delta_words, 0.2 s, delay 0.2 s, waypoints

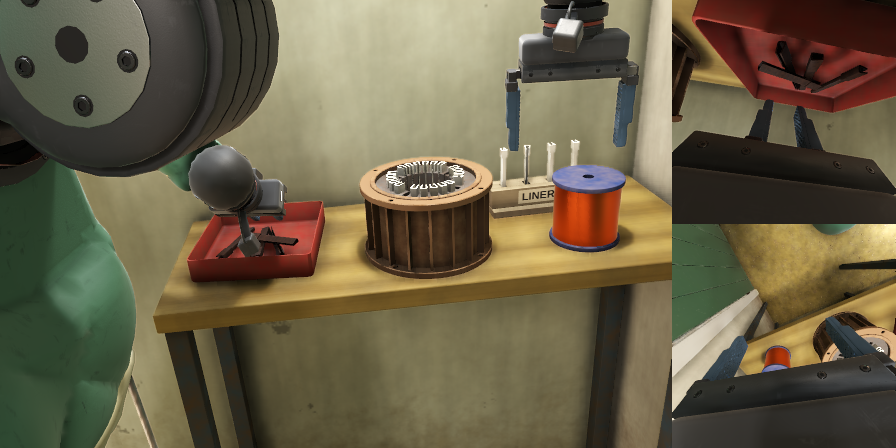R 254 238 705, 0 100 0, -99 0 17, 110. L -159 403 944, 13 62 78, -99 0 17, 30. Base. Camera 492, -4 42 91, 99 10 0

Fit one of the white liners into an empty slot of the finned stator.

R left 1 tipaway 0 L up 2 tipnear 1 tipleft 1 B500500500
